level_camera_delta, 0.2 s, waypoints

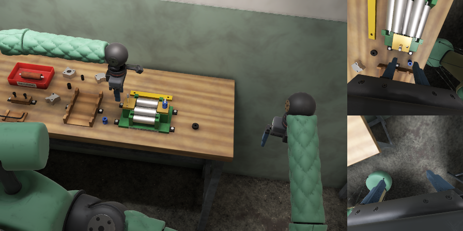R 429 993 731, 0 100 0, 97 0 -25, 110. L -160 1077 1030, 0 100 0, -12 0 -99, 42. Base. Camera 1228, 4 76 65, 100 -6 0

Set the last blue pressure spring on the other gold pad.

R499499501500500500500 L463520482500500500500 B500500500
